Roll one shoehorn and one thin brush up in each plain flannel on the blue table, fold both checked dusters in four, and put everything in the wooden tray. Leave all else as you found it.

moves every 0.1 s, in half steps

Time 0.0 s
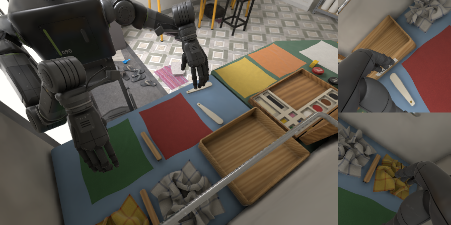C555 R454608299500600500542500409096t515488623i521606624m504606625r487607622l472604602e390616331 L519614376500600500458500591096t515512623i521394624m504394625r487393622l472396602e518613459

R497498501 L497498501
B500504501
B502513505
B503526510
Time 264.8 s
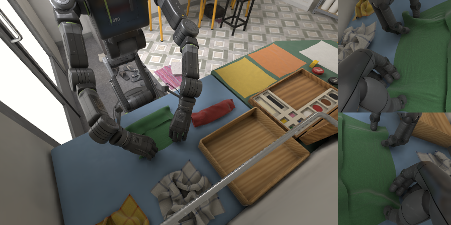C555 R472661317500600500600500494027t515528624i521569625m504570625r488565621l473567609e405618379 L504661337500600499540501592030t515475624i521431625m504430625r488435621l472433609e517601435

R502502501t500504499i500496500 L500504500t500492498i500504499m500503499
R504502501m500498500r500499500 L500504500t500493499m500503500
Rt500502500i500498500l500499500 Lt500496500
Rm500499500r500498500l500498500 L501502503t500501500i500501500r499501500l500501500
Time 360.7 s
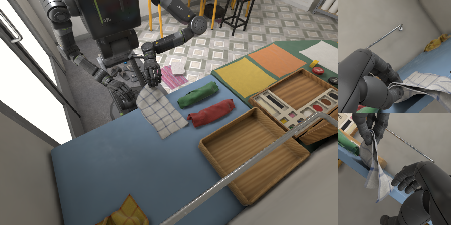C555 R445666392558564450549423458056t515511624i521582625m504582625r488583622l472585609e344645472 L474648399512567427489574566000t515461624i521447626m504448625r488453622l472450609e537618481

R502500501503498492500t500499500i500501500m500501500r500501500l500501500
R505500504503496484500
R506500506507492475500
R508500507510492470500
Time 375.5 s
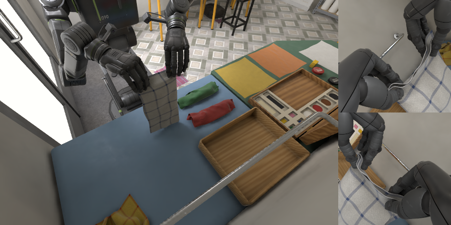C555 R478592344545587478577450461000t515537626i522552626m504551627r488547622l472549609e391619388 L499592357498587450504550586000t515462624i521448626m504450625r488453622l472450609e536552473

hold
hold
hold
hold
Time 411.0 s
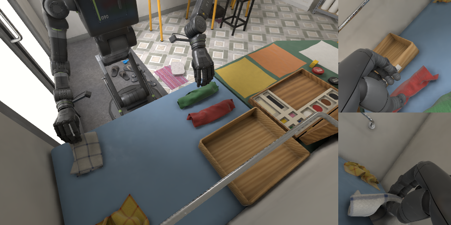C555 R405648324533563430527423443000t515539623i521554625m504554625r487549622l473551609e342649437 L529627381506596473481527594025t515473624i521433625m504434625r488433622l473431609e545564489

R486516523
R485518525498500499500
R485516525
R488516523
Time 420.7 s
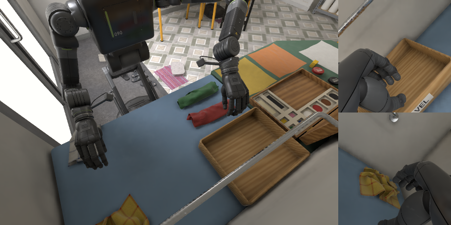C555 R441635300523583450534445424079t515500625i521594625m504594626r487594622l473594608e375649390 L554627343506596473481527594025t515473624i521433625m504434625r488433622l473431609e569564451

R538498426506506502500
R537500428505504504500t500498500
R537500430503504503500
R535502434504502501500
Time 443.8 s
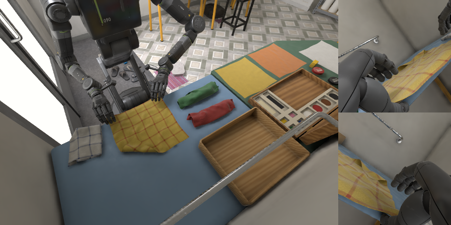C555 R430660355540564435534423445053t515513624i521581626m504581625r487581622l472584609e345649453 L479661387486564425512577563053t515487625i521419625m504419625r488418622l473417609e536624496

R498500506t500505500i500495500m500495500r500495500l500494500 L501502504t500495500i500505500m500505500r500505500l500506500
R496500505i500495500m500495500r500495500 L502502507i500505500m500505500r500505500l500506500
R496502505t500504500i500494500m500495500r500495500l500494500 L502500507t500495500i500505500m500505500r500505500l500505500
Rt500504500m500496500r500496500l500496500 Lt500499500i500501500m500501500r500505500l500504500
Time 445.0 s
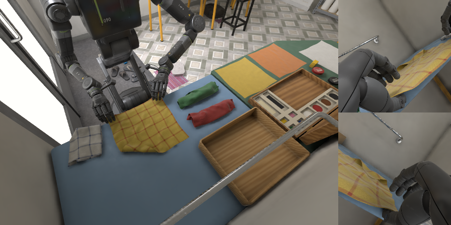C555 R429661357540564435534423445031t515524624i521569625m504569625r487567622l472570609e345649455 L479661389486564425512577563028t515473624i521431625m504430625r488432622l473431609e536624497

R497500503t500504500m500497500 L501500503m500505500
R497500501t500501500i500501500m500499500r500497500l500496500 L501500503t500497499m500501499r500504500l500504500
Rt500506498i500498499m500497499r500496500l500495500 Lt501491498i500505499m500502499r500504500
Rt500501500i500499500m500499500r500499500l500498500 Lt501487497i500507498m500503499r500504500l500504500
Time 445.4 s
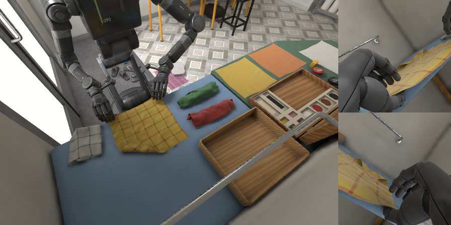C555 R428661357540564435534423445025t516527624i521568625m504566625r487564622l473566609e345649456 L479661389486564425512577563020t516469623i521435625m504433625r488436622l472435609e536624498

Rt500505499i500496500m500498500r500497500l500497500 Lt500502501i500501500m500500501r500501500l500501500
Rt500509498i500495499m500498499 Lt499499500i500501500m500501500r500503500l500502500
Rt499499501i500500501m500501500r500503500l500503500 Lt498509502i500495501m500499501r500496500l500496500
Rm500501500 Lt499506501
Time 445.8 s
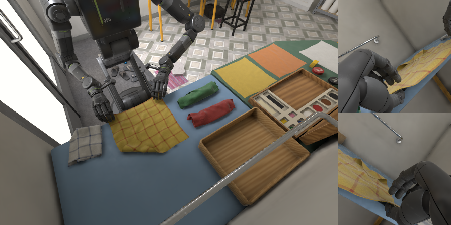C555 R428661357540564435534423445015t515533623i521563624m504564625r487562622l473564609e345649456 L479661389486564425512577563016t516468623i521438625m504435625r488438622l472436609e536624498

Rt499494502 Lt499506501
Rt500496501 L501498498t500501500
Ri500500499
Rt500500499
hold
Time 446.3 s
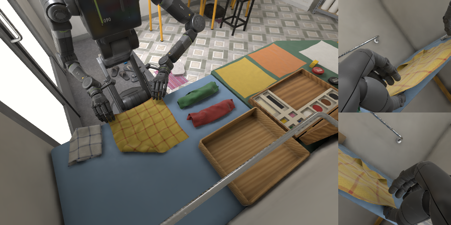C555 R428661357540564435534423445023t515528624i521565625m504565625r487566622l473568609e345649456 L479661389486564425512577563023t515472624i521435625m504434625r488434622l472432609e537624498

hold
Rt500501500
Rt500503500i500497500m500496500r500495500l500495500 Lt500496500i500503500m500505500r500505500l500504500
R498500499 Lt500495500i500504500l500505500
R497500501t500504500i500496500m500496500 L502500501
R499500502t501500500i500501500m500501500r500496500l500497500 L502500501t500498500i499500500m500501500r500505500l500505500
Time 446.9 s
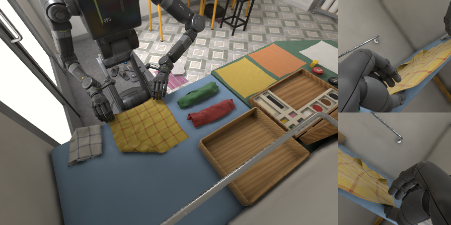C555 R428661357540564435534423445017t515530624i521562625m504561625r487562622l473563609e345649457 L479661389486564425512577563016t516469624i521438625m504439626r488438622l472437609e537624498

R499500502t500504499i500499500m500499500r500496500l500497500 L502500501t500494498i500502499m500502499r500505500l500505500
Rt501508498i500497499m500498499r500496500l500496500 Lt500489497i500505499m500503499
Rt500499500i500500501m500499500r500501500l500501500 Lt501486496i500507498m500504498
Rt500498501i500501500r500501500l500501500 Lm500503499
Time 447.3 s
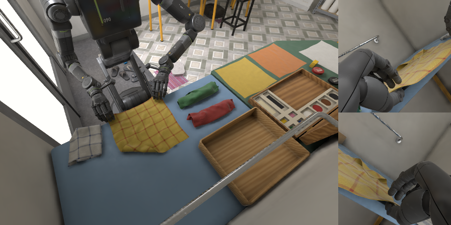C555 R428661358540564435534423445010t516536623i521561625m504560625r487558622l473560609e345649457 L479661390486564425512576563006t517463623i521442624m504442624r488443622l472441609e537624498

Rt500501500i500499500m500499500r500499500l500499500 Lm500502499r500501500l500501500
Rt500500501i500498500m500500501r500502500l500502500 Lt498509503i500496502m500497501r500496500l500496500
Rt500503500i500497500m500499500r500497500l500497500 Lt498507503m500500501r500503500l500502500
Rt500506498i500495499m500498499r500497500l500497500 L500500500t499503503i500500502m500502502r500506500l500505500
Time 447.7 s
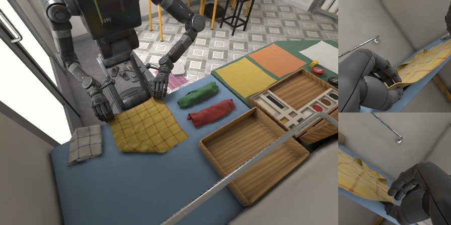C555 R428661358540564435534423445012t515534624i521560625m504560625r487559622l473561609e345649457 L479661389486564425512577563006t516461623i521441625m504441625r488442622l472440609e537624498

Rt501513496i500492498m500495498r500495500l500495500 Lt499499502i500504501r500506500l500505500
Lt500498501i500506500m500505500r500506499l501505500
R501500498t500505499i500498500m500498500 Lt499496500i500507499m500506499r500506499l501505500
Rt500500501i500501500r500498500l500498500 Lt500495500i500507499m500506500
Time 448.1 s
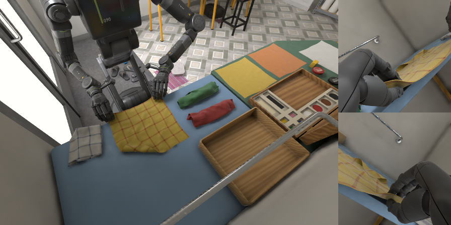C555 R428661358540564435534423445000t516541622i521555624m504556624r487554622l473556609e345649457 L479661390486564425512577563000t515459625i521444626m504447625r488450621l472447609e537624498

Rt500501500i500499500 Li500507499m500505500r500503500l500504500
Rt500503499i500497499m500499500l500498500 Lt499500500m500506500
Rt501505498m500498500r500499500 Lt500493497m500503498
Rt501506498i500496499 Lt500487495i499510496m500504497
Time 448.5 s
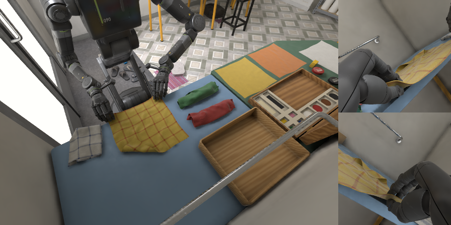C555 R428661358540564435534423445000t515541622i521555624m504556624r487553622l473555609e345649457 L479661390486564425512577563000t516459626i521445627m504450627r488453621l472451609e537624498

Rt501507498i500495499m500498500r500499500l500499500 Lt501481493i499512495m500505496
Rt501508497m500498499
R500500500i499494498m500498499r500498499l500499500 Lt501482494m501505498
Rt501508497m500498499l500499500 L500500500
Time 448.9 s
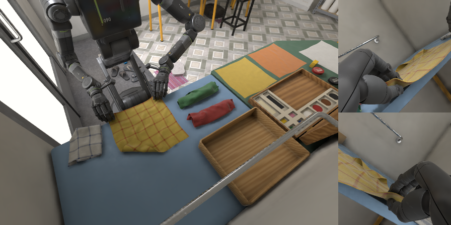C555 R428661358540564435534423445000t515542622i521555625m504554624r487551622l473553609e345649457 L479661390486564425512577563000t516457625i522444627m504451625r488453621l472451609e537624498

L502500501
hold
hold
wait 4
R504484493502500501500 L504486493
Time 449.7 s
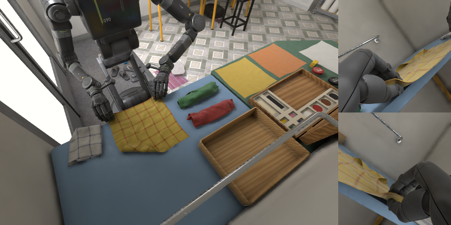C555 R428661358540564435534423445000t515542622i521555625m504554624r487551621l473553610e345649458 L480661390486564425512577563000t516457625i522444627m504450626r488453621l472451609e537624499

R510468484504500501500 L509470486503500499500
R512452477505500504500 L513454479507500498500t500486495i498513496m500504498e524466481
R515444474507500504500 L516446478509500499500t499490497i499511497m500503499e527456476
R518440472507500504500 L516440478507500498500t499492497i499510497m500502499e528450474
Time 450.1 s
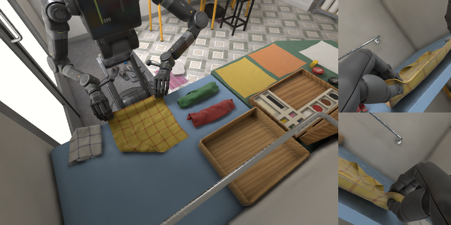C555 R430653354539567437535426443000t515542622i521555625m504554624r487551621l473553609e338646442 L482653387486567427512574566000t516457625i522444627m504451625r488453621l472451609e541618495

R520440473507500504500 L516440478507500498500
R520440473507500504500 L516440478509500499500t499490497
R520442471507500504500 L515442480509500499500
R520446473505500504500 L514446484507500498500
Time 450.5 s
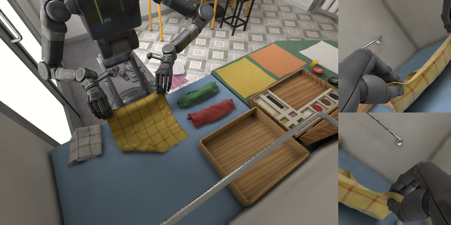C555 R434641349536572440537430439000t515542622i521555625m504554624r487551621l473553609e338643423 L485641382487571431513570570000t516459626i522446626m504451625r488453621l472451609e546607490

R519450477505500504500 L513450486507500498500
R514460484506498502500 L510458489
R510472489e507486460 L507470492504500499500m500502499e509464486
R506484494502500501500e505492479 L501484496e506476489
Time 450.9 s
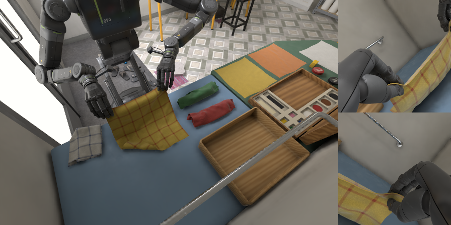C555 R438633345535574443539433437000t515542622i521555625m504554624r487551621l473553609e340640413 L488633380488574434514567573000t516459626i522447626m504451625r488453621l472451609e549599487

Re503498492
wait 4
R499498502 L499498502
hold
hold
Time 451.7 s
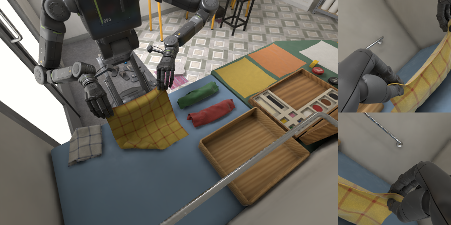C555 R438632344535575443539433436000t515542622i521555625m504554624r487551621l473553609e341640412 L487632380488574434514567573000t516459626i522447626m504451625r488453621l472451609e549597486

hold
R505482491500498500500 L504482493
R512464479502494501500 L509466486502498501500
R518450466501490503500 L512450479503496499500
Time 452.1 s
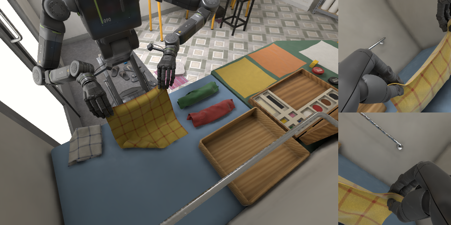C555 R440628342536575445541434437000t515542622i521555625m504554624r487551621l473553609e342638408 L489628378488575435513566574000t516459626i522447626m504451625r488453621l472451609e549595486

R524442462501486503500 L512444479504494499500
R526436460502484501500 L509438480503494499500
R526436460502486501500 L507438486503492499500e503444480
R526438462502486501500 L503438491503492499500e502446482
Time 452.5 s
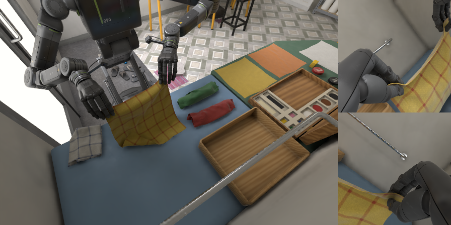C555 R445615333541576450548435441000t515542622i521555625m504554624r487551621l473553609e345629394 L491616374492576436510565576000t516459626i522447626m504451625r488453621l472451609e550584481

R528436463502484501500 L501438496502490501500e501450485
R529438464500484500500 L496440499500490500500e498458487
R531438464500484500500 L493438502500490500500e496458486
R536440470500484500500 L489438507500488500500e493462483
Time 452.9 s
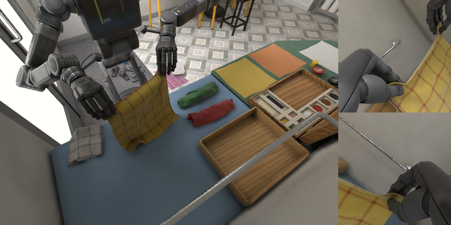C555 R452603325546577455555436446000t515542622i521555625m504554624r487551621l473553609e349619383 L490604373496577436504564577000t516459626i522447626m504451625r488453621l472451609e550575478

R541442474500484500500 L483440513500486500500e492464480
R543444479499484497500 L480444516500486500500e487462476
R540452482499486497500 L479452518500486500500
R532460486498488499500 L480460516498488499500
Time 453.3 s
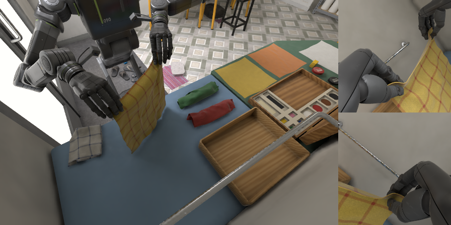C555 R461593321551577460560436453000t515542622i521555625m504554624r487551621l473553609e357611375 L486593376503577436496564577000t516459626i522447626m504451625r488453621l472451609e548567474

R524474491500492500500 L485472514500490500500
R512484496 L491484508
hold
hold
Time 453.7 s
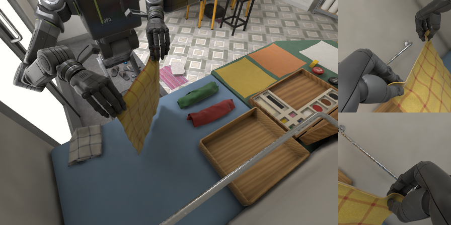C555 R463590320552577462561436454000t515542622i521555625m504554624r487551621l473553609e360609373 L485590377505577436494564577000t516459626i522447626m504451625r488453621l472451609e547565472

hold
hold
L501498504
R499496504
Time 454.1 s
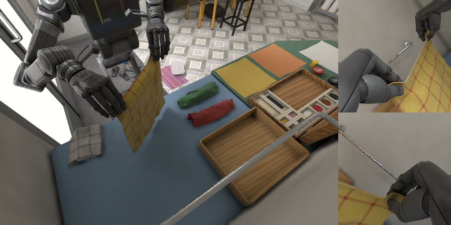C555 R463590320552577462561436454000t515542622i521555625m504554624r487551621l473553609e360609373 L485590377505577436494564577000t516459626i522447626m504451625r488453621l472451609e547565472

L501498504
hold
hold
hold
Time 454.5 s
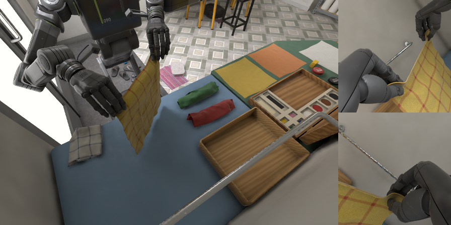C555 R463590320552577462561436454000t515542622i521555625m504554624r487551621l473553609e360609373 L485590377505577436494564577000t516459626i522447626m504451625r488453621l472451609e547565472

R511496498500490500500 L483494507500496500500
R525492494500482500500 L463492510500490500500
R536490489500474500500 L443490512498486499500
R540490488500468500500 L433490511500484500500e446478418
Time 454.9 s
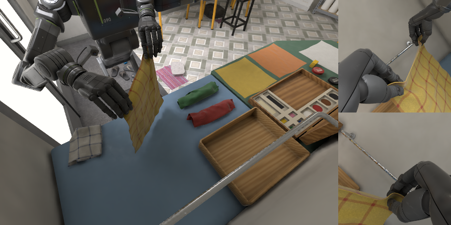C555 R468589319555577468566436461000t515542622i521555625m504554624r487551621l473553609e363606371 L479589379509577436489564576000t516459626i522447626m504451625r488453621l472451609e543564464

R539490490500466500500 L429490503500482500500
R539492498500468500500 L429492497501482498500t500489496i499508497
R535494503499468502500 L430498493501484498500i499507497
R533496507501468504500i500494498 L432498489500484500500e416492425
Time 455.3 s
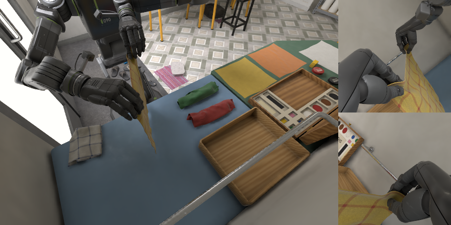C555 R477588318561578484575437480000t515542622i521555625m504554624r487551621l473553609e371601369 L463589377518577439479564574000t516459626i522447626m504452625r488453621l472451609e528561446

R531496508500470506500 L438500485500484500500t500489497
R528498510501474509500 L446500484500486500500t500488496
R522498510501480509500 L458500486500490500500t500486496i499508497
R516500508500486506500 L470500490498494499500t500485495m501502499
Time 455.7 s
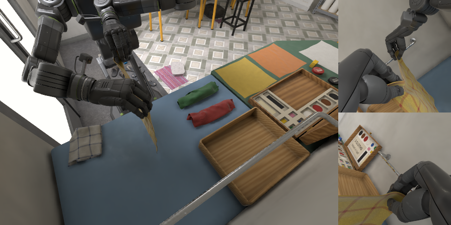C555 R482589320558581495581442493000t515542622i521554625m504553624r487551621l473553609e381597367 L453589373523577440472564572000t516459626i522447626m504452625r488453621l472451609e513561434

R509498505499492504500 L482500496t500484495i499509497m501503499
Lt501482494i499510496
Lt501481493i499511496m500504498
Li498511496
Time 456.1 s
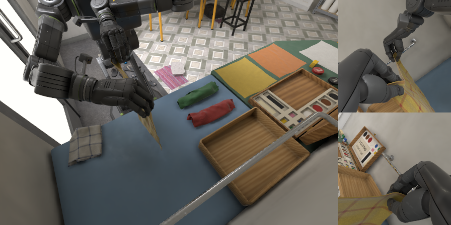C555 R483589320557582496582442495000t515542622i521554625m504553624r487551621l473553609e383596367 L451589372524576440472565571000t516459626i522447626m504451625r488453621l472451609e510562432

hold
Li498511496
hold
hold
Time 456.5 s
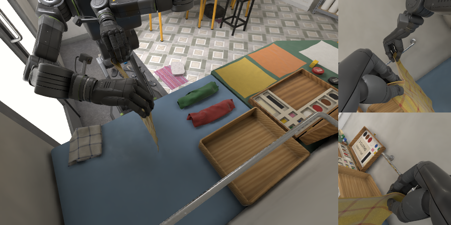C555 R483589320557582496582442495000t515542622i521554625m504553624r487551621l473553609e383596367 L451589372524576440472565571000t516459626i521447626m504452625r488453621l472451609e510562432

hold
R506506506 L506504508
R511516510 L513514513
R518524515 L518522515
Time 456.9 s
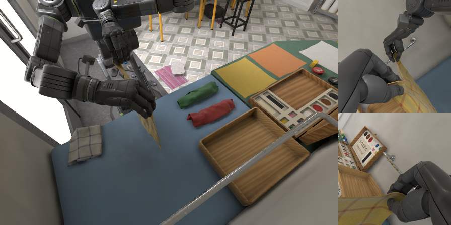C555 R484591321557582496582442495000t515542622i521554625m504553624r487551621l473553609e383597367 L452591374524576440472564571000t516459626i521447626m504452625r488453621l472451609e511562433

R522526516 L523526519e520508511
R526528517 L525528519
R527526520500500500500 L527528520
R527528520 L527528520
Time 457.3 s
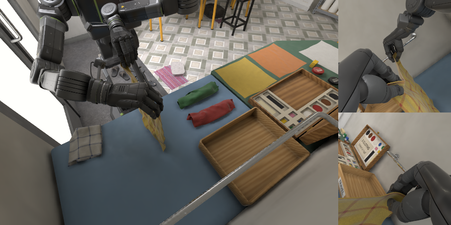C555 R489597325557582497582443495000t515542622i521554625m504553624r487551621l473553609e385600368 L458598377524576440472565571000t516459626i521447626m504452625r488453621l472451609e516565435

R528526518 L527526520
R526526517 L525526519t500486495i499509497m500503499
R526526517 L525526519t500487496i499508497m500502499
R526526517 L525526519t500486495i499509497e525510515
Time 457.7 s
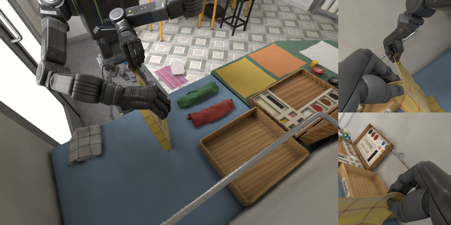C555 R494603328557582497582442495000t515542622i521554625m504553624r487551621l473553609e387604370 L463603380524576440472565571000t516459626i521447626m504452625r488453621l472451609e521569438

R526526517e511510504 L526526517t500484495i499510497m501503499e522508516
R528528518 L526528517t500482494i499511496m501503498e520512515
R526524517 L525526519500498500500t501481493e520514515
R526530517 L525528519t500483494e520516515
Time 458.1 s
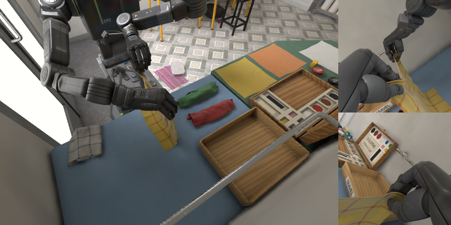C555 R499609331557582497582443495000t515542622i521554625m504553624r487551621l473553609e390606371 L468609383524576440472564571000t516457625i521446627m504451625r488453621l472451609e525571441

R526526517 L525526519t500488496i499510497m500503499e521514518
R526528517 L526528517t499491497i499509497e521516520
R526526517 L526528517e519514519
R524528517500498500500 L523528519500498500500e518516517
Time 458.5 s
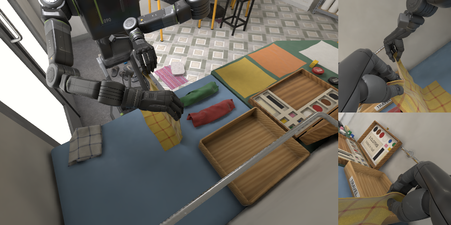C555 R505616335557582497582443495000t515542622i521554625m504553624r487551621l473553609e393609373 L474616387524576440471565571000t516458626i522446627m504451625r488453621l472451609e529574445

R524528517 L523526519m500502499e518514517
R524526517499500497500 L524526517e517512518
R526526517499500497500 L524528517e519510519
R524526517 L524528517500498500500
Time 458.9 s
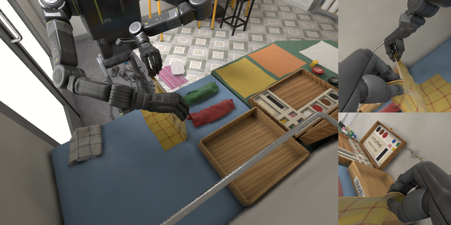C555 R510622338558581497581442496000t515542622i521554625m504553624r487551621l473553609e396612375 L479622390525576440471565570000t516458626i522446627m504451625r488453621l472451609e533577449

R524528517 L524528517
R523524514 L522524516
R519522513500498500500 L520522515500498500500
R515518512 L515518512
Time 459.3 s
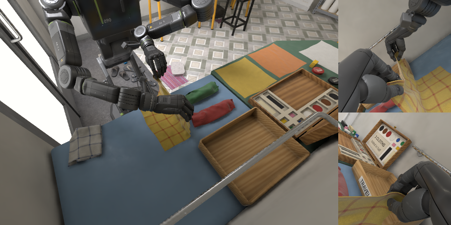C555 R514627340558581497581442496000t515542622i521554625m504553624r487551621l473553609e400614378 L483627392525576441470565570000t516458626i522446627m504451625r488453621l472451609e536580453

R510512508 L510512508
L502506505
hold
hold
